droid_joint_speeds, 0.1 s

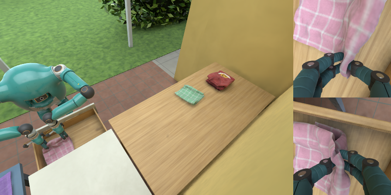R joints 117 58 -97 122 -104 69 77, 443 -102 722, 13 0 -99, -96 -27 -12, 0, tips 0 -15 145, 12 1 147, -12 3 146. L joints 113 46 -89 116 -105 77 -66, 440 31 722, 14 0 -99, -95 -28 -13, 0, tips 0 13 145, 12 -4 146, -12 -1 146. Torso joints 339. Base. Camera 1180 265 1763, -52 39 -76, 58 81 2

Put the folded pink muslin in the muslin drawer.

[-0.16, -0.08, -0.08, 0.15, -0.34, -0.01, 0.29, 1.00, 0.000, 0.000, 0.000, 0.000, 0.000, 0.000, 0.000, 0.000, 0.000, -0.14, -0.07, -0.11, 0.16, -0.30, -0.02, 0.27, 1.00, 0.000, 0.000, 0.000, 0.000, 0.000, 0.000, 0.000, 0.000, 0.000, 0.000, 0.000, 0.000, 0.00]
